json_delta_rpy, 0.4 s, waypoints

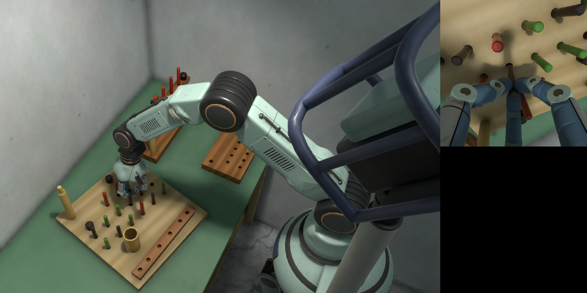R 570 74 102, 4 15 -99, 88 46 11, 6, tips 0 -10 146, 8 5 146, -11 6 146. Camera 98 601 1207, 21 -58 -78, -90 -42 7

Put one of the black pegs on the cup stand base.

{"arm": {"position": {"x": -39.6, "y": -40.3, "z": 64.7}, "rotation": {"roll": 0.0, "pitch": 0.1, "yaw": 0.0}, "grip": 0.00, "thumb": {"thumb_x": 0.0, "thumb_y": 13.3, "thumb_z": -7.4}, "index": {"index_x": -19.0, "index_y": -11.5, "index_z": -13.9}, "middle": {"middle_x": 19.4, "middle_y": -11.6, "middle_z": -13.3}}}
